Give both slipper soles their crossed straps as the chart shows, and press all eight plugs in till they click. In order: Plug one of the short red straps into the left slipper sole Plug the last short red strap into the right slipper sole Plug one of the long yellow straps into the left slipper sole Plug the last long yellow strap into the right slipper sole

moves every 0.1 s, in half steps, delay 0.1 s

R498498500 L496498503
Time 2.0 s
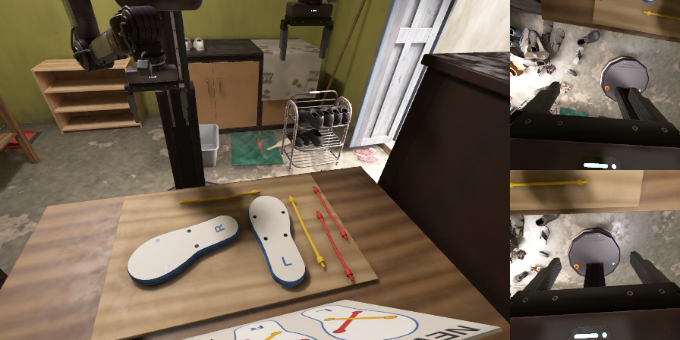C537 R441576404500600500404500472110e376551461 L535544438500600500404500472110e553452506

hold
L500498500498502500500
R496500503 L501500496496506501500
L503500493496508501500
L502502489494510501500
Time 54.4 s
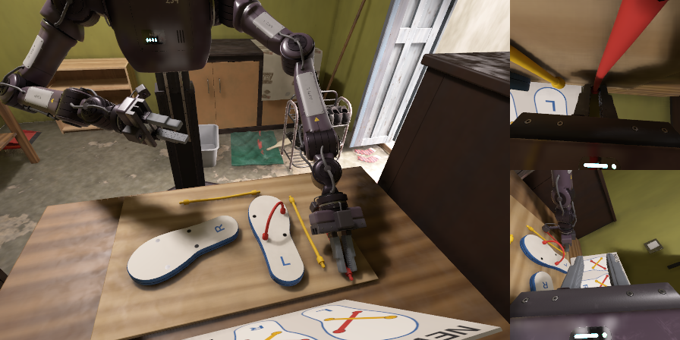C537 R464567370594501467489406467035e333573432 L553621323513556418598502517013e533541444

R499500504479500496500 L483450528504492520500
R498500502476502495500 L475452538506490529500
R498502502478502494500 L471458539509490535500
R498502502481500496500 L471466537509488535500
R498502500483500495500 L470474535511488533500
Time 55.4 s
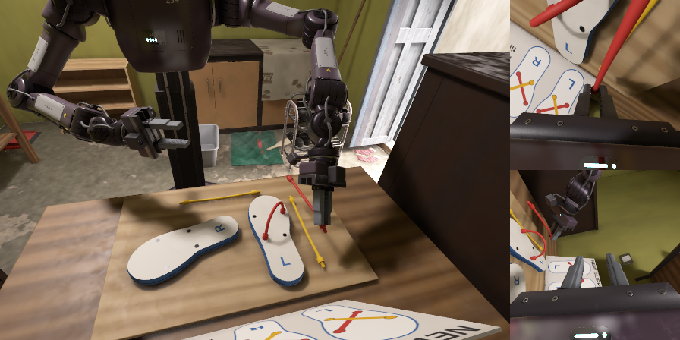C537 R464568370593481468481402501035e335576435 L537603343493572431574550545013e549527461

R498500500485502497500 L461482541516484529500
R498500500485502497500 L459482541516484527500
R498502502487502497500 L459482541516484527500
R500502502487502497500 L459482539516484527500
R500500502485502495500 L459484541517482525500
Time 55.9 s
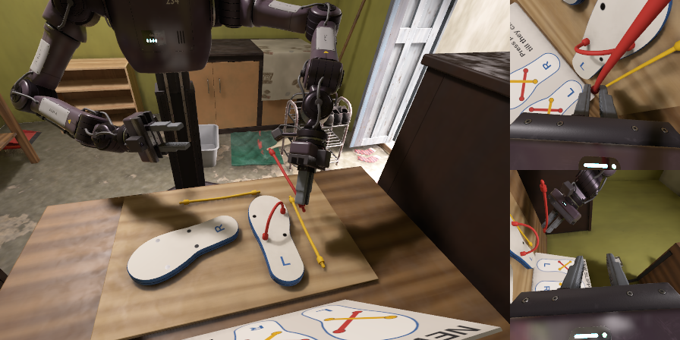C537 R464569370592475469478403513035e336577435 L527599352484578439553558561013e552525466

R498500500485504495500 L455486542519482525500
R498502500487504497500 L455486540519482525500
R500502502487502497500 L455486538519482523500
R500500500485504497500 L454488536519482523500
R500500500485504497500 L452490536521480522500
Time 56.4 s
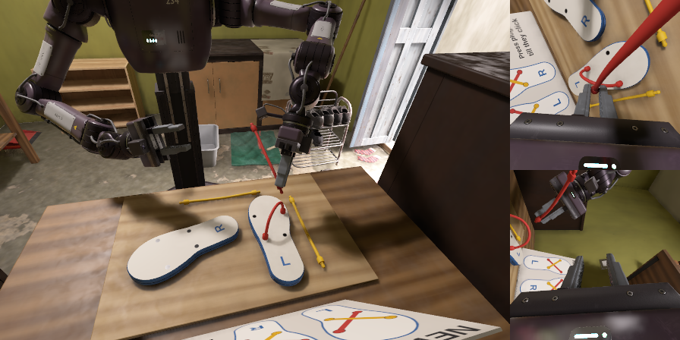C537 R464570370589467470475407528035e339579435 L515595363475583450527555579013e553524468

R500500502487504497500 L453492538523480522500
R498500502487504495500 L454492534520482520500
R500500502487504495500 L454494534522482520500
R500502500487504497500 L454492534524480520500
R500500500485504497500 L455494532524480518500e493498485
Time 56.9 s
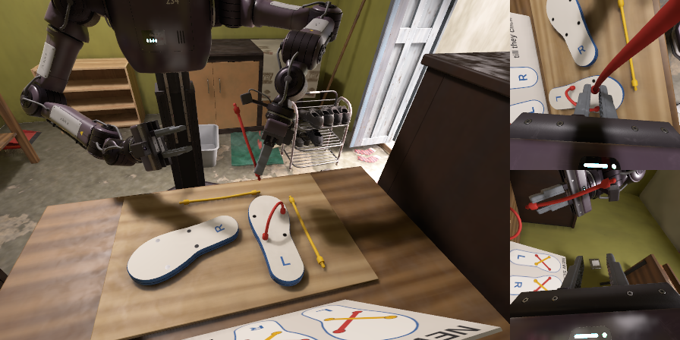C537 R465570369587459471472413540035e342580435 L502593372467587463500539592013e552525467

R500500500485504497500 L455496528524480516500e492494479
R502498502487504497500e515504493 L455496528524480516500e490500480
R502500500487504495500 L457496527526478515500
R500498500487506495500 L460498524525478513500
R500500502487506497500 L460500523525480513500
